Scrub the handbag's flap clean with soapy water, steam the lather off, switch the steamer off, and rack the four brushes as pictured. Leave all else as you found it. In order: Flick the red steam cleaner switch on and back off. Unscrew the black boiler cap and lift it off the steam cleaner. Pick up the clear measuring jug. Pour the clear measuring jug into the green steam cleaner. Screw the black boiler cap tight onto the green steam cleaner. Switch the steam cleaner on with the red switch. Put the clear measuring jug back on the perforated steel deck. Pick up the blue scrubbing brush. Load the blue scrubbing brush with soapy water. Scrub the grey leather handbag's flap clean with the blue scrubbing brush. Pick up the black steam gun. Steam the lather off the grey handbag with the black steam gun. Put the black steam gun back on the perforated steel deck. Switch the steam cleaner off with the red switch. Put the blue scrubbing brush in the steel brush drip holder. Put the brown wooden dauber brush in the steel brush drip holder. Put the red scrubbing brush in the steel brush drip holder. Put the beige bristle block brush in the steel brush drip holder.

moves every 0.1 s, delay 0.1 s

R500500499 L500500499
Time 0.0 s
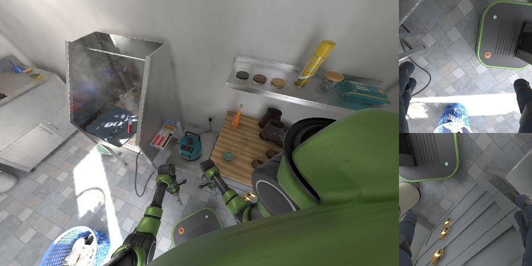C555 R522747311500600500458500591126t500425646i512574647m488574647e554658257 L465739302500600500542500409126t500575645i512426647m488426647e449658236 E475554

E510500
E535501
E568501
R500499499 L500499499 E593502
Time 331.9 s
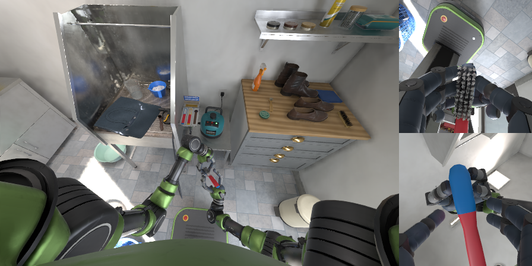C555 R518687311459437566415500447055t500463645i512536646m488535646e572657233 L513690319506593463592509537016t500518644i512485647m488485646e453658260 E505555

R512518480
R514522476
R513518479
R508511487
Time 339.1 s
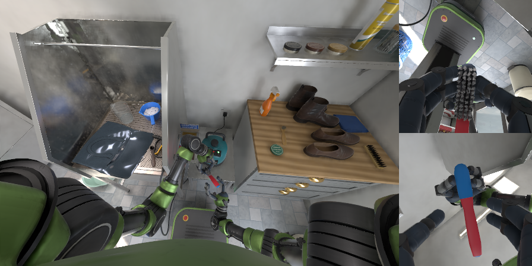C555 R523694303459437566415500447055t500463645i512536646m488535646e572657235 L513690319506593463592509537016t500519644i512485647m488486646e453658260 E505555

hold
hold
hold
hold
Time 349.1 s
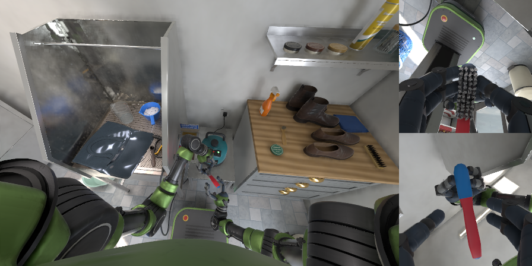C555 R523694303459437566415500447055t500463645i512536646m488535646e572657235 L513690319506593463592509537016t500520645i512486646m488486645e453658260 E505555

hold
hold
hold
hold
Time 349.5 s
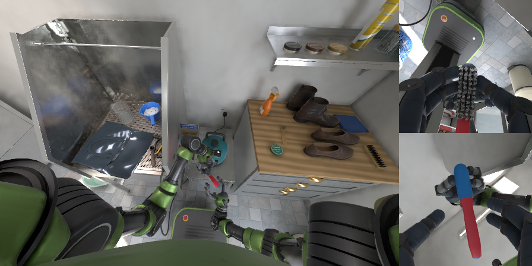C555 R523694303459437566415500447055t500463645i512536646m488535646e572657235 L513690319506593463592509537016t500519645i512486646m488486645e453658260 E505555

hold
hold
hold
hold
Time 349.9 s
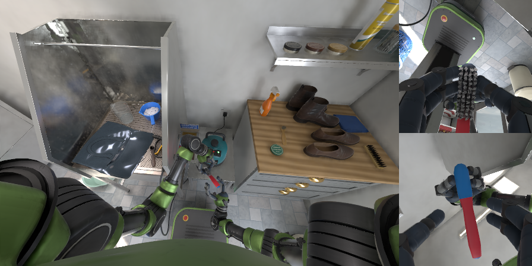C555 R523694303459437566415500447055t500463645i512536646m488535646e572657235 L513690319506593463592509537016t500519645i512486646m488486645e453658260 E505555

hold
hold
hold
R507500510497505512500t500498500i500502500m500502500 L493497519509506503500
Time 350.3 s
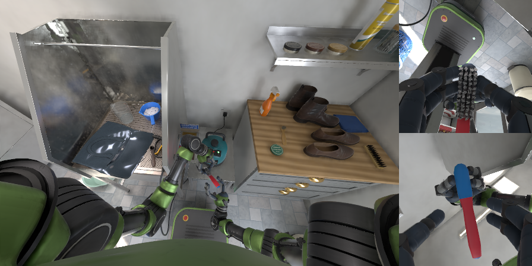C555 R523694303459437566415500447055t500463645i512536646m488535646e572657235 L513690319506593463592509537016t500519645i512486646m488486645e453658260 E505555

R513501521493511523500t500495500i500505500m500506500 L485494540518513506500
R517503530491516532500t500495500i500505500m500505500 L479490555525518509500
R518505532490518535500 L475488559527519511500
R518506531491519537500 L471489557527518513500
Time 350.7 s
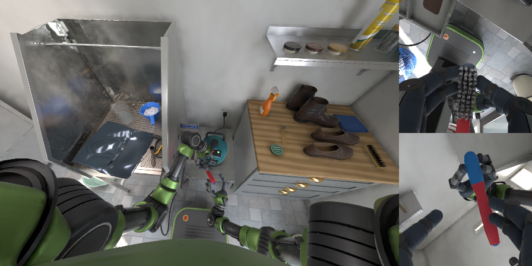C555 R527695310483435574413475458064t500459645i512540646m488540646e566658238 L508688332496598481596509525016t500519645i512486646m488486645e456657266 E505555

R517506529491519537500 L467491555527518516500
R515506527492519537500 L463494552524517518500
R515508526493519536500 L459498551520516519500
R514508526494520536500 L455500550515515521500
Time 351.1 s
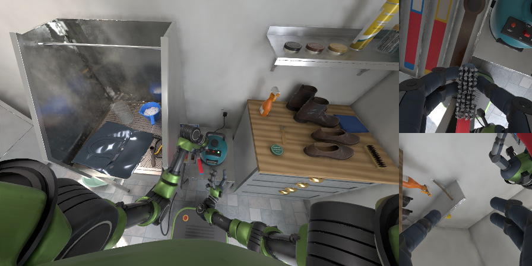C555 R534697320527444579425437480065t500458645i512541646m488540646e560659241 L497686352478597513597521510016t500519645i512486646m488486645e457656270 E505555

R514509526494520536500 L453501549511515522500
R513508526494520536500 L452500548508515523500
R513508526495520536500 L455500545505514523500
R512508525496521536500 L468499531503510517500
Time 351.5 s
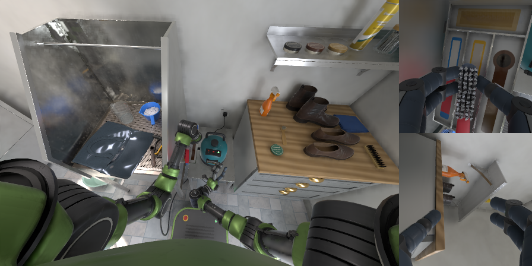C555 R540701329563468571455411499065t500458645i512541646m488540646e555658245 L481686369459586530590544498016t500519645i512486646m488486645e459655276 E505555

R511508525496521536500 L483499516t500480492i500514495m500514494
R510508525496521537500
R508507525497520536500
R505507526497521536500
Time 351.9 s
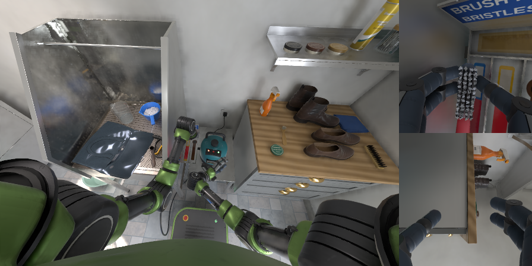C555 R544705337585502553497401510065t500458645i512541646m488540646e552658250 L474686375451580534584554492016t500519645i512486646m488486645e459654279 E505555

R502508527498522535500
R498508528498522535500
R495509529498523535500
R492509529497523534500
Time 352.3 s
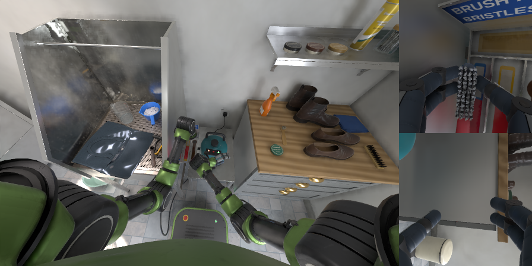C555 R545709347586543528543410506065t500458645i512541646m488540646e548656259 L474686375451580534584554493016t500519645i512486646m488486645e459654278 E505555

R491509528497524534500
R491509528497524534500
R490508528497524534500
R490507527496524534500
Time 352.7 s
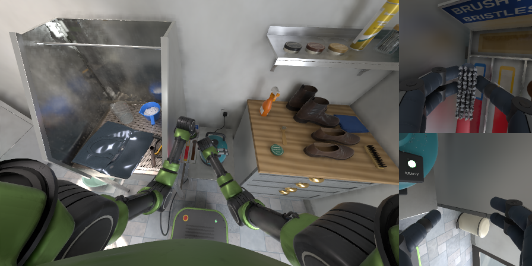C555 R541713356567574504574433492065t500458645i512541646m488540646e548653272 L474686375451580534584554493016t500519645i512486646m488486645e459654278 E505555

R490506526496523532500
R494504518498517523500
R497501509499509513500
hold
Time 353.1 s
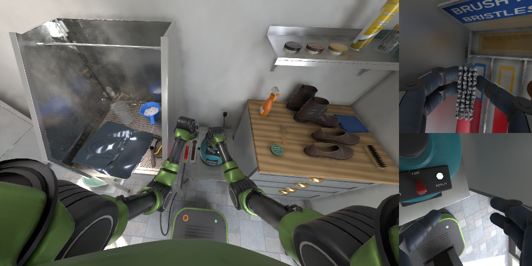C555 R538715362543590489587455478065t500458645i512541646m488540646e550650280 L474686375451580534584554493016t500519645i512486646m488486645e459654278 E505555

R499499499
hold
hold
hold
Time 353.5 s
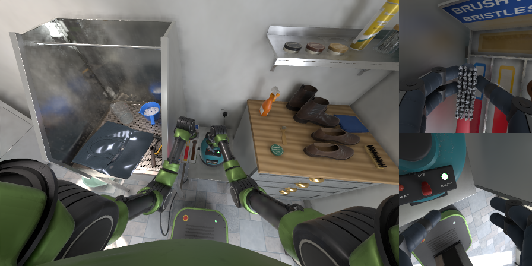C555 R538715363541591489588458477065t500458645i512541646m488540646e550650281 L474686375451580534584554493016t500519645i512486646m488486645e459654278 E505555

hold
hold
L501499499
hold
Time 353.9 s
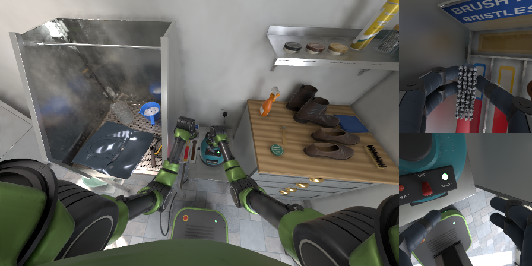C555 R538715363541591489588458477065t500458645i512541646m488540646e550650281 L474686375451580534584554493016t500519645i512486646m488486645e459654278 E505555

hold
hold
hold
hold
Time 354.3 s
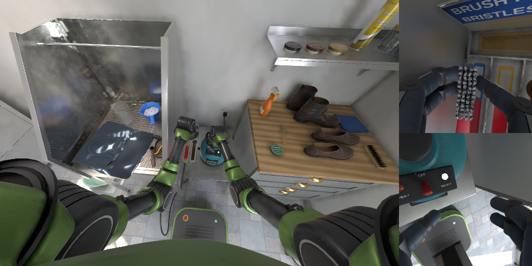C555 R538715363541591489588458477065t500458645i512541646m488540646e550650281 L475686375451580534584554493016t500519645i512486646m488486645e459654278 E505555

hold
hold
hold
hold
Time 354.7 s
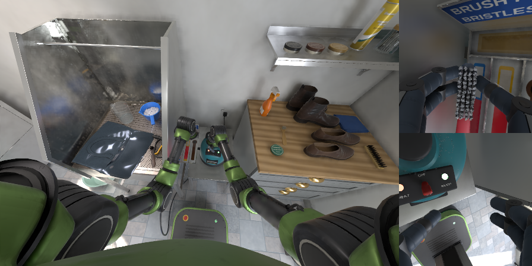C555 R538715363541591489588458477065t500458645i512541646m488540646e550650281 L475686375451580534584554493016t500519645i512486646m488486645e459654278 E505555

hold
hold
hold
hold
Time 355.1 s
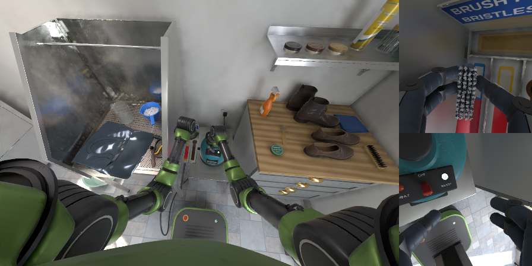C555 R538715363541591489588458477065t500458645i512541646m488540646e550650281 L474686375451580534584554493016t500519645i512486646m488486645e459654278 E505555

hold
hold
hold
hold
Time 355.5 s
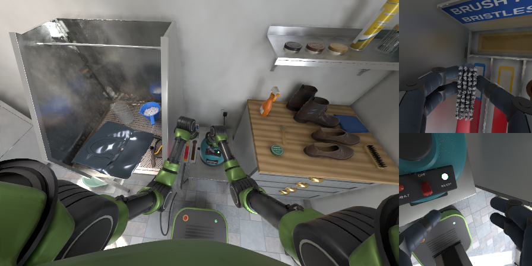C555 R538715363541591489588458477065t500458645i512541646m488540646e550650281 L474686375451580534584554493016t500519645i512486646m488486645e459654278 E505555

hold
hold
hold
hold
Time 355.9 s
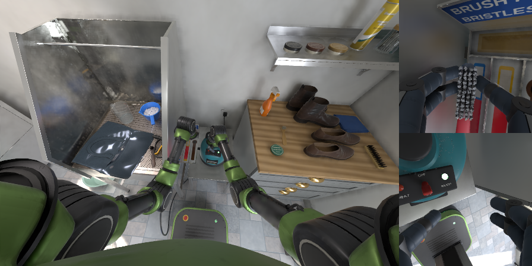C555 R538715363541591489588458477065t500458645i512541646m488540646e550650281 L474686375451580534584554493016t500519645i512486646m488486645e459654278 E505555

hold
hold
hold
hold
